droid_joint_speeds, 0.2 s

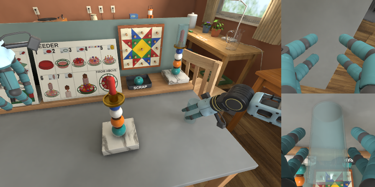R joints 89 88 -96 118 74 -49 -69, 513 -342 64, 58 16 -80, -27 96 0, 67, tips 19 -41 131, 19 42 131, -19 42 131, -19 -41 131. L joints 136 46 -105 94 -58 107 -114, 432 218 306, 0 0 -100, -95 -30 0, 31, tips 18 24 131, 19 -23 131, -19 -23 131, -19 23 131. Torso joints 571. Base. Head -11 38. Camera 138 -18 504, 77 -16 -62, -20 -98 0

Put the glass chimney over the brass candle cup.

[0.00, -0.02, 0.01, -0.07, 0.14, 0.01, -0.19, 0.61, 0.000, 0.036, 0.000, 0.000, -0.030, 0.000, 0.000, -0.030, 0.000, 0.000, 0.030, 0.000, 0.00, 0.00, 0.00, -0.01, 0.00, 0.00, 0.00, 0.73, 0.000, 0.000, 0.000, 0.000, 0.000, 0.000, 0.000, 0.000, 0.000, 0.000, 0.000, 0.000, 0.000, 0.000, 0.000, 0.00, 0.00, 0.00]
